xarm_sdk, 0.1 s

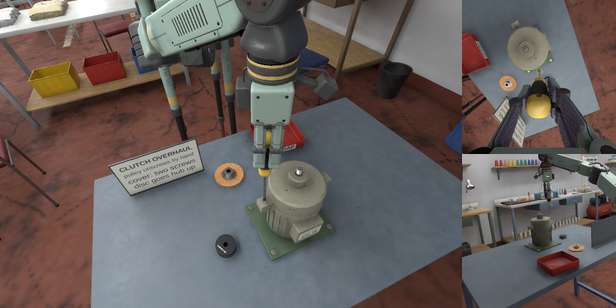R 826 1 331, 0 0 -100, 92 -40 0, 31. Base. Camera 1074 -124 628, -66 16 -74, 32 95 -8
arm.set_servo_cartesian([826.3, 1.5, 331.0, 180.0, 0.2, 66.4])
arm.set_gripper_position(219)
base.move(0.0, 0.0, 0.0)

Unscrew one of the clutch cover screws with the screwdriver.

arm.set_servo_cartesian([825.7, 2.3, 332.0, 179.8, -0.2, 36.9])
arm.set_gripper_position(153)
